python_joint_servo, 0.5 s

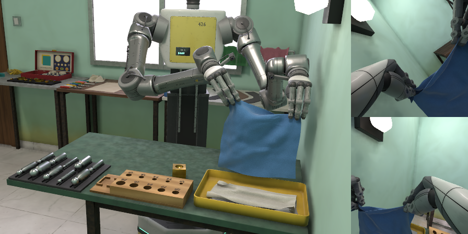R joints 52 13 -52 92 -9 -69 96, 753 93 1067, 49 44 -75, 87 -27 41, 0, tips 17 43 136, 25 54 136, 6 54 137, -11 52 131. L joints 33 21 -5 98 22 -60 7, 798 268 1033, 48 -12 -87, -84 20 -50, 0, tips 17 -41 135, 26 -53 135, 7 -53 136, -11 -51 132. Torso joints 769. Base. Camera 1780 -116 1303, -96 3 -28, 2 100 2
right.servo_j([0.904, 0.231, -0.901, 1.605, -0.150, -1.198, 1.668])
right.gripper.move(0.000)
right.move_thumb(0.017, 0.043, 0.136)
right.move_index(0.025, 0.054, 0.136)
right.move_middle(0.006, 0.054, 0.137)
right.move_ring(-0.011, 0.052, 0.131)
left.servo_j([0.583, 0.368, -0.085, 1.705, 0.378, -1.043, 0.115])
left.gripper.move(0.000)
left.move_thumb(0.017, -0.041, 0.135)
left.move_index(0.026, -0.053, 0.135)
left.move_middle(0.007, -0.053, 0.136)
left.move_ring(-0.011, -0.051, 0.132)
torso.move(0.769)
base.move(0.000, 0.000, 0.000)

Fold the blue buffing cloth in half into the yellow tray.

right.servo_j([0.898, 0.235, -0.906, 1.548, -0.161, -1.134, 1.662])
right.move_thumb(0.019, 0.062, 0.129)
right.move_index(0.023, 0.044, 0.132)
right.move_middle(0.006, 0.047, 0.133)
left.servo_j([0.585, 0.352, -0.096, 1.645, 0.366, -0.985, 0.101])
left.gripper.move(0.001)
left.move_thumb(0.019, -0.060, 0.128)
left.move_index(0.022, -0.044, 0.132)
left.move_middle(0.006, -0.047, 0.133)
left.move_ring(-0.011, -0.052, 0.132)
